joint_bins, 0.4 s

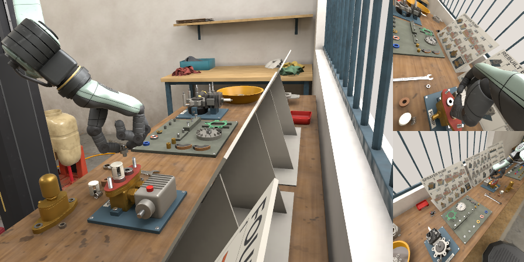R joints 46 36 64 39 -95 -80, 589 -343 120, 2 2 -100, 77 64 3, 4, tips 22 37 129, 25 68 131, 8 53 80, -14 50 71. Torso joints 740. Base. Camera 936 -872 363, -32 89 -32, 95 31 -7

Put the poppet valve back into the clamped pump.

128 128 123 128 132 125 0 128 128 128 128 128 128 128 128 128 128 128 128 128 128 128 128
